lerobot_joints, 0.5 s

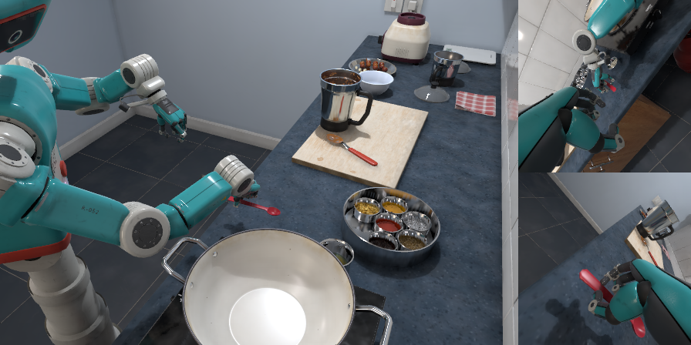R joints 45 4 -33 63 44 -66 -19, 418 7 58, -11 9 -99, 69 72 -1, 4, tips 11 20 72, 12 38 73, 4 29 42, -6 28 38, -15 27 35. L joints 34 51 -22 130 70 -84 2, 298 121 182, 0 -1 -100, -64 77 0, 16, tips 10 -13 72, 11 -48 73, 4 -29 49, -6 -27 43, -14 -26 39. Torso joints 445. Camera 237 -654 655, 26 76 -60, 95 -32 0
{"right_j1.pos": 45.5, "right_j2.pos": 4.2, "right_j3.pos": -32.9, "right_j4.pos": 62.6, "right_j5.pos": 44.0, "right_j6.pos": -65.6, "right_j7.pos": -19.3, "right_grip.pos": 6, "right_thumb_x.pos": 10.9, "right_thumb_y.pos": 19.8, "right_thumb_z.pos": 72.0, "right_index_x.pos": 11.7, "right_index_y.pos": 38.4, "right_index_z.pos": 73.4, "right_middle_x.pos": 4.2, "right_middle_y.pos": 29.1, "right_middle_z.pos": 41.5, "right_ring_x.pos": -6.5, "right_ring_y.pos": 28.1, "right_ring_z.pos": 37.9, "right_little_x.pos": -14.6, "right_little_y.pos": 27.4, "right_little_z.pos": 34.5, "left_j1.pos": 33.6, "left_j2.pos": 50.7, "left_j3.pos": -22.1, "left_j4.pos": 130.1, "left_j5.pos": 69.9, "left_j6.pos": -84.3, "left_j7.pos": 2.4, "left_grip.pos": 25, "left_thumb_x.pos": 10.2, "left_thumb_y.pos": -12.8, "left_thumb_z.pos": 71.8, "left_index_x.pos": 10.6, "left_index_y.pos": -48.3, "left_index_z.pos": 72.8, "left_middle_x.pos": 3.8, "left_middle_y.pos": -29.0, "left_middle_z.pos": 48.9, "left_ring_x.pos": -6.5, "left_ring_y.pos": -26.9, "left_ring_z.pos": 43.1, "left_little_x.pos": -14.0, "left_little_y.pos": -25.7, "left_little_z.pos": 39.3, "t1.pos": 444.9}

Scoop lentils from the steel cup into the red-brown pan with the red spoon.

{"right_j1.pos": 50.7, "right_j2.pos": 0.1, "right_j3.pos": -29.8, "right_j4.pos": 57.7, "right_j5.pos": 34.6, "right_j6.pos": -67.8, "right_j7.pos": 4.0, "right_grip.pos": 0, "right_thumb_x.pos": 11.9, "right_thumb_y.pos": 24.3, "right_thumb_z.pos": 70.6, "right_index_x.pos": 12.7, "right_index_y.pos": 34.4, "right_index_z.pos": 71.4, "right_middle_x.pos": 4.2, "right_middle_y.pos": 29.1, "right_middle_z.pos": 43.0, "right_ring_x.pos": -6.5, "right_ring_y.pos": 27.8, "right_ring_z.pos": 38.1, "right_little_x.pos": -13.6, "right_little_y.pos": 26.4, "right_little_z.pos": 35.5, "left_j1.pos": 33.6, "left_j2.pos": 50.7, "left_j3.pos": -22.1, "left_j4.pos": 130.2, "left_j5.pos": 69.9, "left_j6.pos": -84.3, "left_j7.pos": 2.4, "left_grip.pos": 25, "left_thumb_x.pos": 10.8, "left_thumb_y.pos": -13.2, "left_thumb_z.pos": 71.5, "left_index_x.pos": 10.6, "left_index_y.pos": -48.4, "left_index_z.pos": 72.8, "left_middle_x.pos": 3.8, "left_middle_y.pos": -29.0, "left_middle_z.pos": 49.0, "left_ring_x.pos": -6.5, "left_ring_y.pos": -26.9, "left_ring_z.pos": 43.1, "left_little_x.pos": -13.9, "left_little_y.pos": -25.7, "left_little_z.pos": 39.4, "t1.pos": 444.9}
